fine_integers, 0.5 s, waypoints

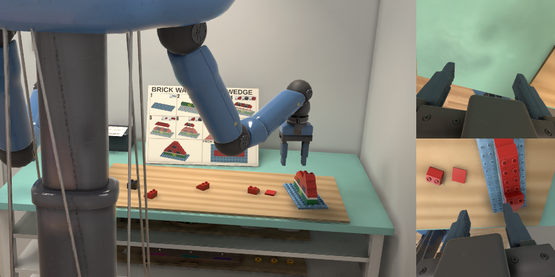R 438 -578 142, 0 0 -100, 4 -100 0, 53. L 508 194 112, 0 0 -100, 0 -100 0, 94. Base. Camera -1262 -209 767, 95 -5 -31, -5 -100 4
43776,-57819,14176,31368,585,27,5345,50809,19364,11226,-31406,6,12,9400,0,0,0

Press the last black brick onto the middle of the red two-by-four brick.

46591,-39433,11806,31360,-1566,-20,5345,50807,19378,11224,-31413,6,3,9400,-1,10,3
